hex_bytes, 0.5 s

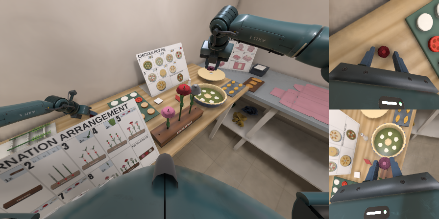R 224 238 518, 22 86 45, 90 0 -44, 32. L -454 507 455, 5 87 50, 100 0 -9, 51. Base. Head 0 46. Camera 533, 0 72 70, 100 0 0

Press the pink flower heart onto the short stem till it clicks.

800800800800800800CBF80480186B800800800CCB800800800800800
